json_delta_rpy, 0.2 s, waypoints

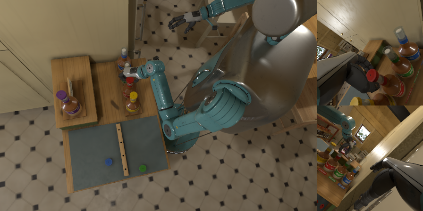R 354 -201 332, 33 34 -88, 62 63 48, 96, tips 15 -12 123, 21 106 124, 4 106 125. L 414 161 231, 1 5 -100, -92 -40 -3, 42, tips 15 -19 124, 24 -75 125, 7 -76 125. Base. Camera 165 535 1194, 4 -33 -94, -83 -54 15

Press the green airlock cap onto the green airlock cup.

{"right": {"position": {"x": -0.1, "y": -0.2, "z": -0.3}, "thumb": {"thumb_x": 0.0, "thumb_y": 0.1, "thumb_z": 0.0}, "index": {"index_x": 0.0, "index_y": -0.1, "index_z": 0.0}, "middle": {"middle_x": 0.0, "middle_y": -0.1, "middle_z": 0.0}}, "left": {"position": {"x": 0.1, "y": 0.0, "z": 0.0}, "rotation": {"roll": 0.0, "pitch": 0.1, "yaw": 0.0}, "grip": 0.47, "thumb": {"thumb_x": 0.0, "thumb_y": 1.5, "thumb_z": 0.0}, "index": {"index_x": 0.0, "index_y": -1.4, "index_z": 0.0}, "middle": {"middle_x": 0.0, "middle_y": -0.1, "middle_z": 0.0}}}
